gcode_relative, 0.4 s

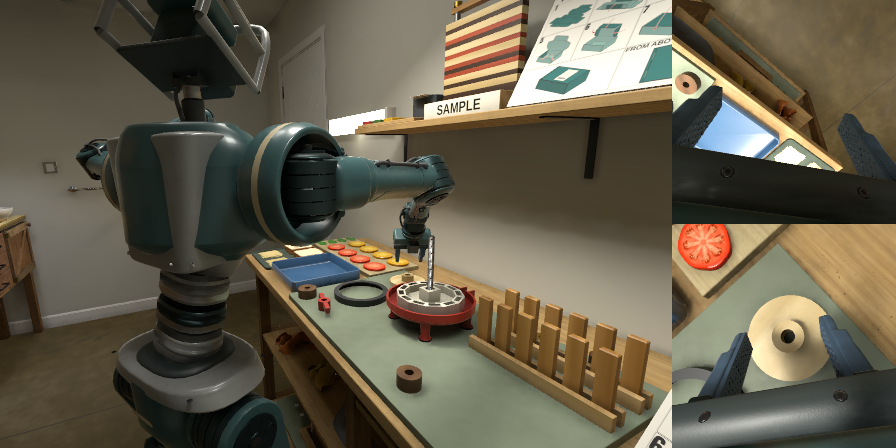R 700 -111 113, 49 30 -82, 52 -85 0, 65. L 302 359 353, 0 0 -100, 0 100 0, 110. Base. Camera -351 -561 461, 80 56 -20, 57 -82 -2

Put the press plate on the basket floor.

T1 G91 G1 X3.0 Y6.1 Z-2.2
